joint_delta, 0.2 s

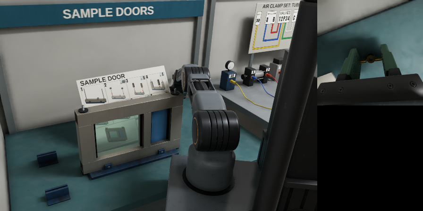R joints 80 77 38 10 40 -21, 207 -695 788, 18 -38 -90, -90 -43 0, 41. Torso joints 473. Base. Camera 151 709 1453, 9 -89 -44, -99 -11 3

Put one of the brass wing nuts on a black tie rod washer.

R505418613525478448486 B500500500
